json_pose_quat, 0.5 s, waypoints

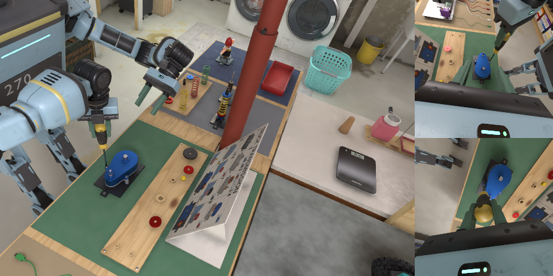R 390 -45 220, 2 -2 -100, 79 62 0, 32. L 468 89 269, -13 -78 -61, -99 16 0, 55. Base. Camera 841 -521 884, -17 68 -71, 91 39 16
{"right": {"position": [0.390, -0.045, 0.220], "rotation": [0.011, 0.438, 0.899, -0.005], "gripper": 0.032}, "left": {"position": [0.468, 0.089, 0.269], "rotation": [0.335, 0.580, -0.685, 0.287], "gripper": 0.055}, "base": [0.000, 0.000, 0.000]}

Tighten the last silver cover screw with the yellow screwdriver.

{"right": {"position": [0.391, -0.043, 0.221], "rotation": [0.011, -0.078, 0.997, -0.005], "gripper": 0.000}, "left": {"rotation": [0.335, 0.579, -0.686, 0.287]}, "base": [0.000, 0.000, -0.001]}
